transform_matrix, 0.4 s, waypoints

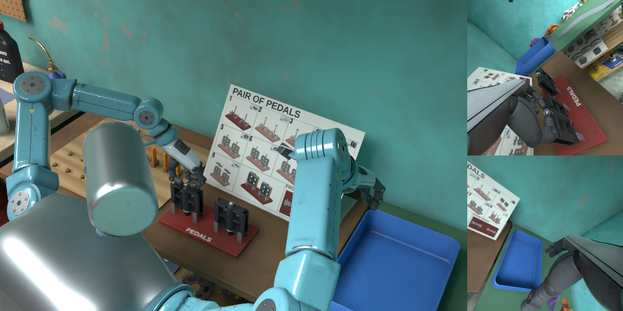R 422 -340 361, 0 0 -100, 97 -26 0, 96, tips 15 -12 123, 21 106 124, 4 106 125. L 476 149 115, 0 0 -100, -34 94 0, 11, tips 18 -28 106, 18 -65 108, 6 -44 74. Base. Camera -293 -671 1067, 61 52 -60, 66 -75 1
right matrix: 0.257 0.966 0.000 0.422 0.966 -0.257 0.001 -0.340 0.001 0.000 -1.000 0.361; gripper: 0.096; thumb: 0.015 -0.012 0.123; index: 0.021 0.106 0.124; middle: 0.004 0.106 0.125
left matrix: -0.940 -0.341 -0.002 0.476 -0.341 0.940 0.004 0.149 0.000 0.005 -1.000 0.115; gripper: 0.011; thumb: 0.018 -0.028 0.106; index: 0.018 -0.065 0.108; middle: 0.006 -0.044 0.074
base: 0.000 0.000 0.000

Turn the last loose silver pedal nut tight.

right matrix: 0.258 0.966 0.000 0.422 0.966 -0.258 0.001 -0.340 0.001 0.000 -1.000 0.361
left matrix: -0.610 -0.792 0.002 0.475 -0.792 0.610 0.001 0.150 -0.002 -0.001 -1.000 0.115; thumb: 0.018 -0.029 0.106
